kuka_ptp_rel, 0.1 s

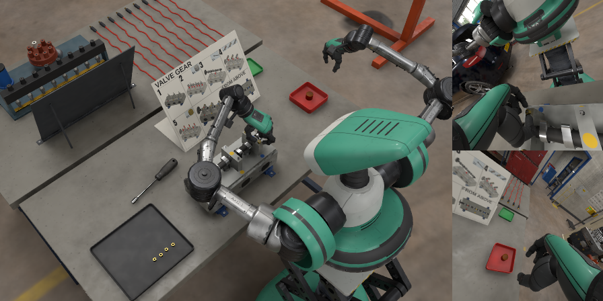R joints 110 87 -75 114 -103 86 -140, 472 -399 250, 0 0 -100, 97 -25 0, 23, tips 15 21 125, 15 73 125, 6 44 74, -10 40 66, -21 39 59. L joints 105 21 -89 80 132 -93 -86, 429 -9 154, 0 0 -100, 85 53 0, 8, tips 18 -31 106, 18 -63 108, 6 -43 73, -10 -41 63, -22 -39 56. Torso joints 225. Base. Camera -263 698 1404, 47 -38 -80, -65 -76 -2

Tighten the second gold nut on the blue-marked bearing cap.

R: PTP_REL {A1 0.05, A2 -0.06, A3 0.04, A4 0.11, A5 -0.03, A6 0.12, A7 0.13}
R: GRIP(22.6)
L: PTP_REL {A1 -0.05, A2 2.69, A3 0.17, A4 2.97, A5 -0.46, A6 4.31, A7 5.86}
L: GRIP(7.9)
L: SET_ring({ring_x 0.0, ring_y 0.1, ring_z 1.1})
